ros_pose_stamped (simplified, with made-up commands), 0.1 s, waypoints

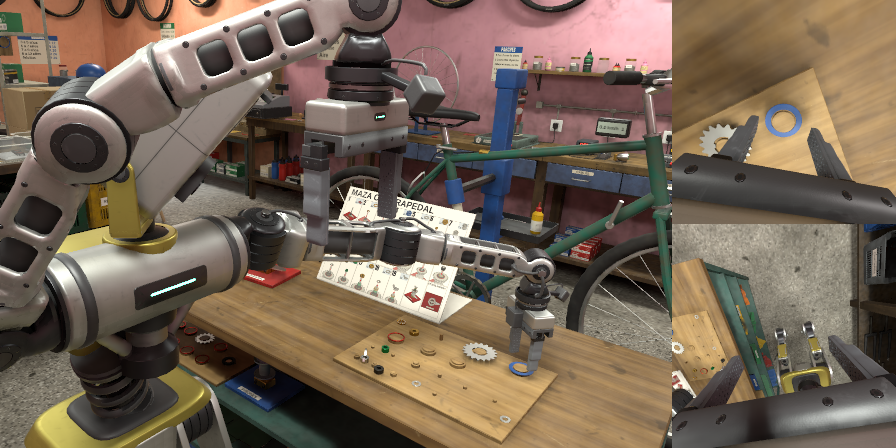R 403 26 497, 0 0 -100, 0 -100 0, 110. L 412 655 49, 0 0 -100, 76 -64 0, 64. Base. Camera 716 -407 661, -59 75 -31, 78 62 3
right_pose: {position: {x: 0.4029, y: 0.0265, z: 0.4972}, orientation: {x: -1.000, y: 0.000, z: -0.001, w: 0.001}}
right_gripper: {position: 0.1100}
left_pose: {position: {x: 0.4123, y: 0.6550, z: 0.0491}, orientation: {x: 0.907, y: 0.421, z: 0.001, w: 0.002}}
left_gripper: {position: 0.0642}
base: {forward: 0.0000, left: 0.0000, turn_left: 0.000}

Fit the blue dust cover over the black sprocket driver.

right_pose: {position: {x: 0.4030, y: 0.0265, z: 0.4971}, orientation: {x: -1.000, y: 0.000, z: 0.000, w: 0.000}}
left_pose: {position: {x: 0.4122, y: 0.6563, z: 0.0303}, orientation: {x: 0.907, y: 0.422, z: 0.001, w: 0.002}}
